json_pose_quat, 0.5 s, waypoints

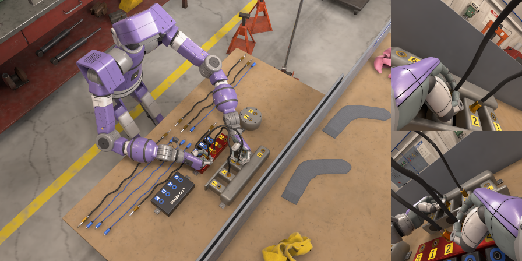R 595 -77 66, 24 89 -38, 96 -26 -2, 0, tips 18 38 105, 19 56 108, 6 44 63, -10 43 56. L 723 -38 71, 24 -89 -38, -96 -27 1, 0, tips 18 -38 104, 19 -56 106, 7 -45 62, -10 -43 55. Base. Camera 1137 -775 1639, -36 41 -84, 77 64 -3
{"right": {"position": [0.595, -0.077, 0.066], "rotation": [0.342, -0.664, -0.501, -0.437], "gripper": 0.000, "thumb": [0.018, 0.038, 0.105], "index": [0.019, 0.056, 0.108], "middle": [0.006, 0.044, 0.063], "ring": [-0.010, 0.043, 0.056]}, "left": {"position": [0.723, -0.038, 0.071], "rotation": [0.342, 0.662, -0.501, 0.441], "gripper": 0.000, "thumb": [0.018, -0.038, 0.104], "index": [0.019, -0.056, 0.106], "middle": [0.007, -0.045, 0.062], "ring": [-0.010, -0.043, 0.055]}, "base": [0.000, 0.000, 0.000]}

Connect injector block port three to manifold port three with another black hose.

{"right": {"position": [0.595, -0.078, 0.063], "rotation": [0.342, -0.667, -0.501, -0.433], "thumb": [0.022, 0.064, 0.086], "index": [0.025, 0.030, 0.086], "ring": [-0.010, 0.042, 0.056]}, "left": {"position": [0.725, -0.036, 0.068], "rotation": [0.341, 0.668, -0.498, 0.435], "thumb": [0.022, -0.063, 0.086], "index": [0.025, -0.029, 0.087]}}
